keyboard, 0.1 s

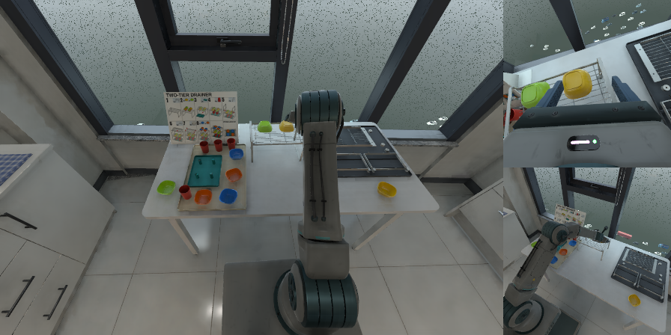R 233 582 839, 1 66 75, 98 14 -14, 94. Base. Camera 791, 0 75 66, 100 0 0

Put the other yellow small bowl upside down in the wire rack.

> d22 r1 s15 e6 j5
